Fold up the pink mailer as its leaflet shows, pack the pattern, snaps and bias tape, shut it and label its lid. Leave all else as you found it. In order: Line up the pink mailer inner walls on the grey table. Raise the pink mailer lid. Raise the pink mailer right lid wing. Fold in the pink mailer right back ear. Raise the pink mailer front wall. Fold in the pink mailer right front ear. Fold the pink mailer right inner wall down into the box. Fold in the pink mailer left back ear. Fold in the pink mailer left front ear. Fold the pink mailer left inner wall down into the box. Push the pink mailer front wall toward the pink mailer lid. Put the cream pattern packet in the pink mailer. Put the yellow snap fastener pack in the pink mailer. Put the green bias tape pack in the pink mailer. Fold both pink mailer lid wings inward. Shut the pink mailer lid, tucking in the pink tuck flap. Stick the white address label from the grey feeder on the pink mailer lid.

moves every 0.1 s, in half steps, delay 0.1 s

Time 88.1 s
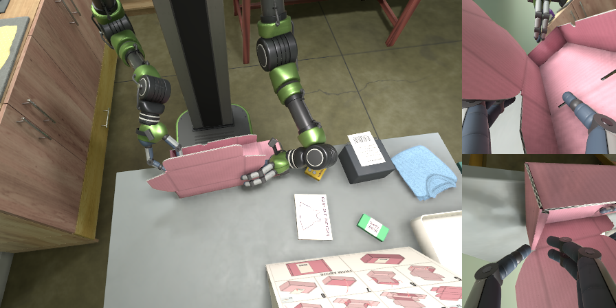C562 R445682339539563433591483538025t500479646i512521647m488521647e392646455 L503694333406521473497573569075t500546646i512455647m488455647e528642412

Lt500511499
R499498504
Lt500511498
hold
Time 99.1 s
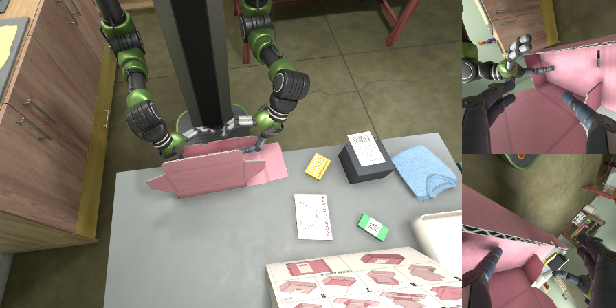C562 R469691354572566520530444577119t500432646i512568646m488568647e405649437 L496672352414546477551581472074t500546645i512455646m488455647e515649451

L543494530543496523500
L542498544541496522500
L540502566537496518500
L530524576527498513500
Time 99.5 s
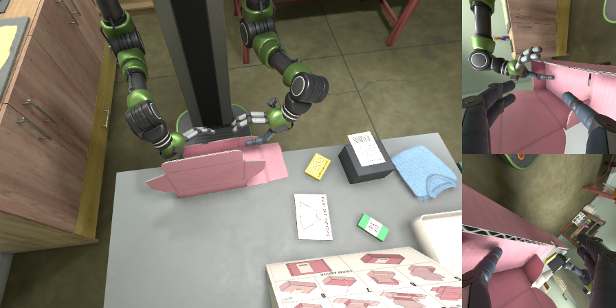C562 R469691354572566520530444577119t500432646i512568646m488568647e405649437 L502671358409539485540591494074t500546645i512455646m488455647e516649446

Rt500481492 L516558568517500508500
L506572532
L504564485
L500538444
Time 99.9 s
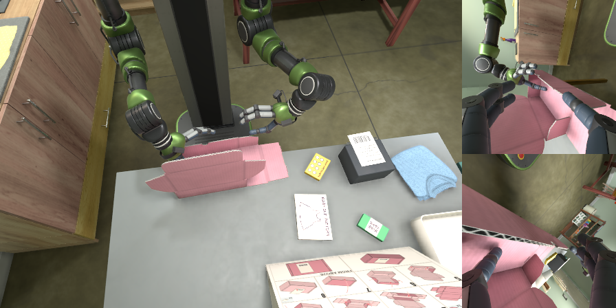C562 R469691354572566520530444577120t500431645i512568646m488568647e405649437 L506678369407534488534594505074t500546645i512455646m488455647e514649451

L489518422
L471506423
L452500431
L434498447t500501500
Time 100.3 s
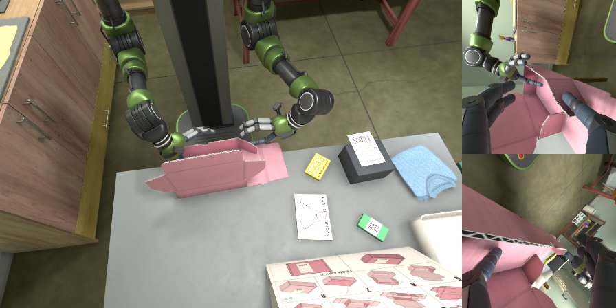C562 R469691354572566520530444577120t500431645i512568646m488568647e405649437 L505682360407534489534594505074t500546645i512455646m488455647e517649443

Rt500481492 L423500469
L420502492
L426502514t500500501
L441502525
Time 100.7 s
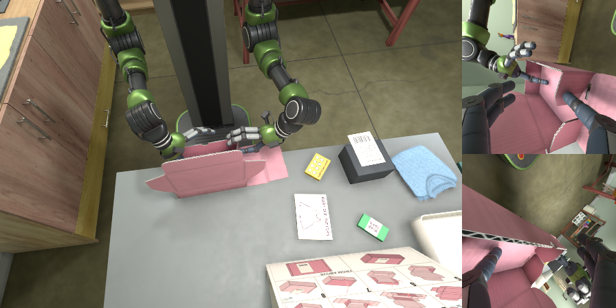C562 R469691354572566520530444577120t500431645i512568646m488568647e405649437 L494682353407535489534594505075t500547645i512455646m488455647e517649441

L455502529
L470502523t500499500
hold
L493498492t500499500
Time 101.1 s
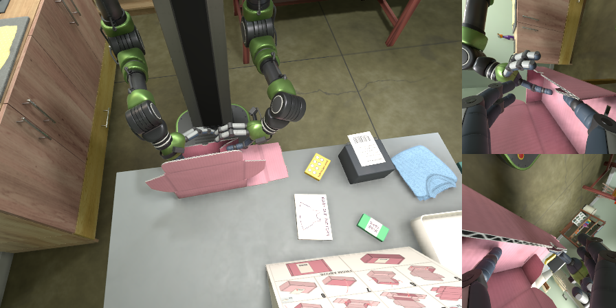C562 R469691354572566521530444577120t500431645i512568646m488568647e405649437 L486682358407535488535594505076t500548646i512455646m488455647e516649447

L500488470t500499500
L510472454
L524448445
L545440454t500499500
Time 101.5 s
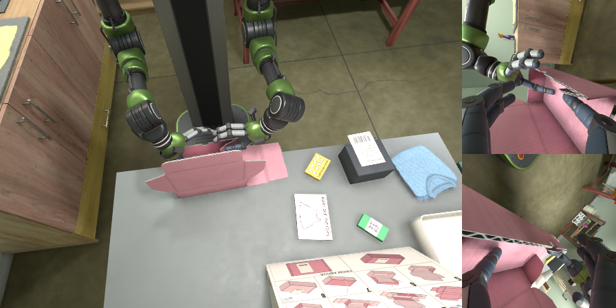C562 R469691354572566521530444577120t500431645i512568646m488568647e405649437 L486681355407535488534594505075t500547646i512455646m488455647e516649445

L568444467
L589460485
Rt500480492 L606478500
L592492508
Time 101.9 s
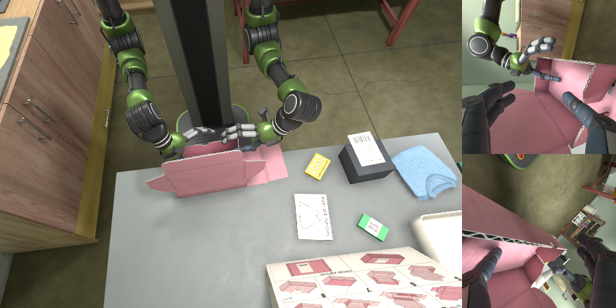C562 R469691354572566521530444577120t500431645i512568646m488568647e405649437 L495672349407535488534594505074t500546646i512455646m488455647e518649437

L561498506
hold
hold
L500502497
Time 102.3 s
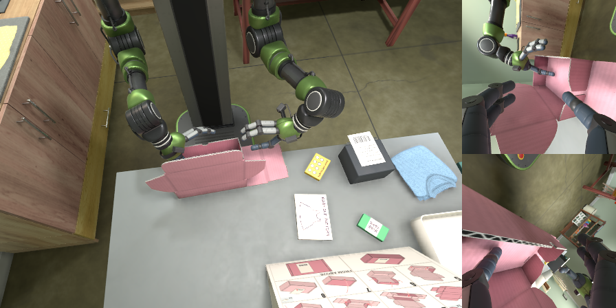C562 R469691355572566520530444577120t500431646i512568646m488568647e405649437 L507670351407534488534594505074t500546646i512455646m488455647e521648434

hold
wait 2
L498502496
L498504493
hold
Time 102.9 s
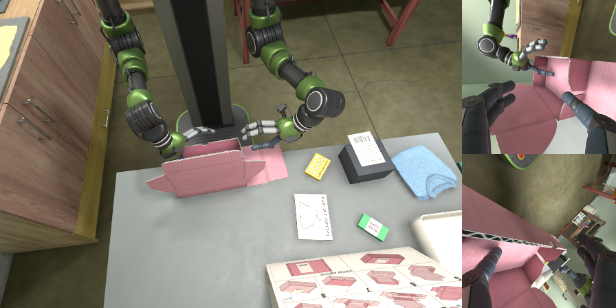C562 R469691355572566520530444577120t500431646i512568646m488568647e405649437 L507671351407535488534594505074t500546646i512455646m488455647e521648434

hold
L498502496
hold
Rt500480491
hold
L517512508496498499500
L543528526486496499500
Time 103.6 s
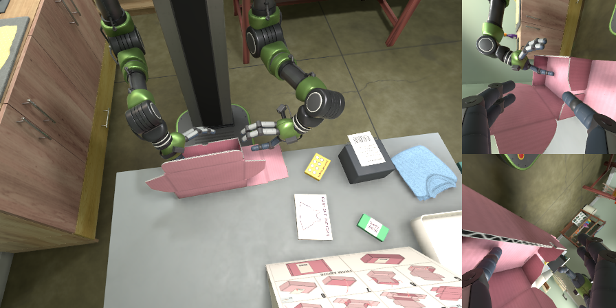C562 R469691355572566520530444577120t500431646i512568646m488568647e405649437 L507671350407535488534594505074t500546646i512455646m488455647e521648434

L570542543476494499500
L583550553470492497500
L588554557468492496500
Rt500480490 L589556555468492496500
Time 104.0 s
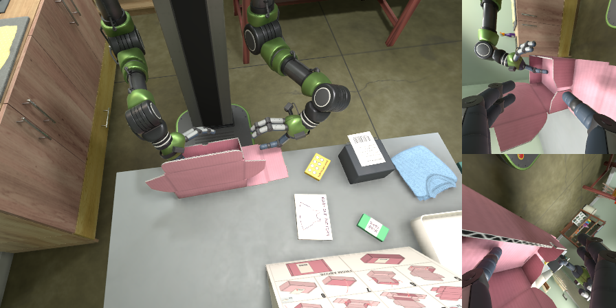C562 R469691355572566520530444577120t500431646i512568646m488568647e405649437 L516676356407533482534594496074t500546646i512455646m488455647e519649440

L587556554470492497500
L586556556470492497500
L572564547475494496500
L549576532484496498500
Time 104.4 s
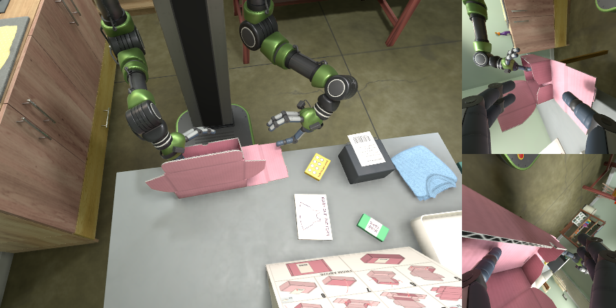C562 R469691355572566521530444577120t500431645i512568646m488568647e405649437 L531685365409531472536591481074t500546646i512455646m488455647e516649446

Rt500481492 L521580516
Rt500481492 L500574503
L475556496
L451534488
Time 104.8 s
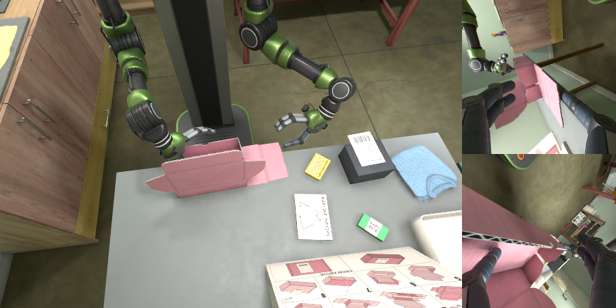C562 R469691355572566521530444577120t500431645i512568646m488568647e405649437 L537696369409529469537589475074t500546646i512455646m488455647e516649446

L441508485
L445482486
Rt500481493 L463454489496504502500
L480430493492508507500
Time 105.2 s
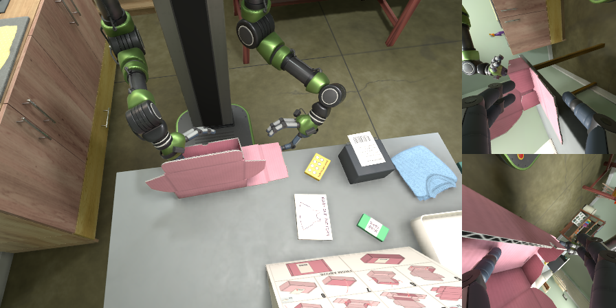C562 R469691355572566521530444577120t500431645i512568646m488568647e405649437 L529700368410529469538589475074t500546646i512455646m488455647e514649449

L485418493485516513500
L479414494478522519500
L464422490474526521500t500500499
L448432488471528521500
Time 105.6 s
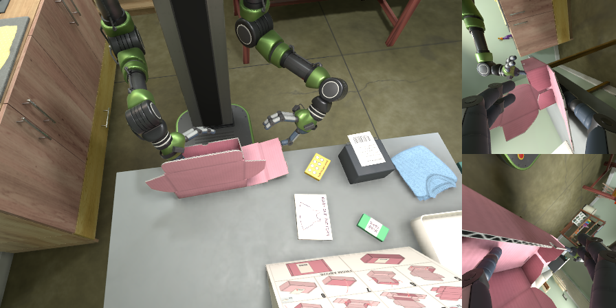C562 R469691355572566520530444577120t500431646i512568646m488568647e405649437 L526688367406523473531589467075t500547646i512455646m488455647e513649449

L434452485470528523500
L422476483472528524500
L416506481473526522500
Rt500481491 L416532481477522520500t500500501
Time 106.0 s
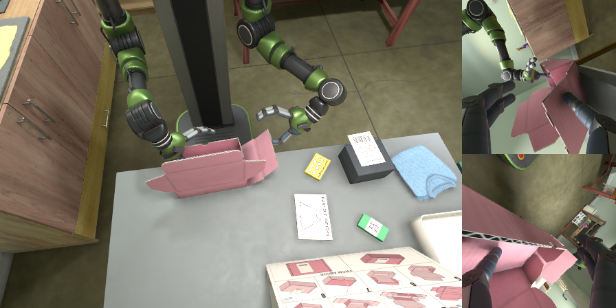C562 R469691355572566520530444577120t500431646i512568646m488568647e405649437 L516678366401508486514585449075t500547645i512455646m488455647e515649448

L433540466489514514500
L461532442504502508500
L485518423516492499500
L499510416523488493500
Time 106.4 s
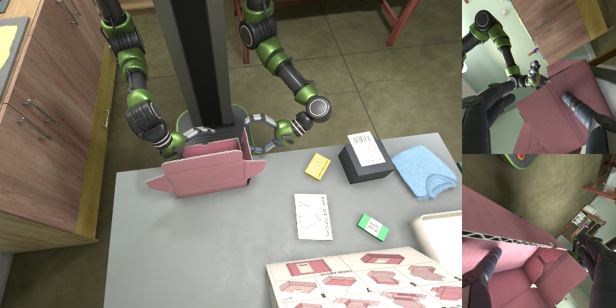C562 R469691355572566520530444577120t500431646i512568646m488568647e405649437 L505682361400498495501581441074t500546646i512455646m488455647e517649445

L496506429523484483500
L490504450520484470500
R497530508517500498500 L483502472518484461500
L482500484516484457500
